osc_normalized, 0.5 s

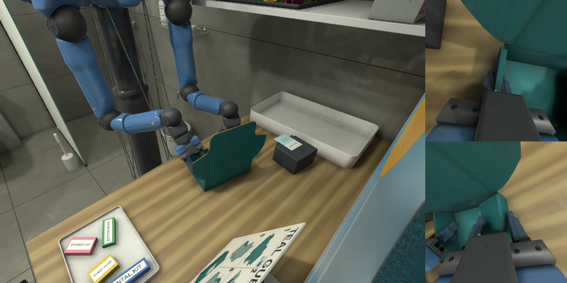R 521 -17 66, 56 14 -82, -17 -95 -27, 51. L 555 176 21, 51 -8 -85, -15 -99 0, 15. Base. Camera 1010 -358 668, -61 50 -62, 63 77 0

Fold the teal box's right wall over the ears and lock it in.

[0.023, -0.009, -0.138, -0.432, 0.076, 0.001, 0.07, 0.000, 0.000, 0.000, 0.000, 0.000, 0.000, 0.73, 0.000, 0.000, 0.000]
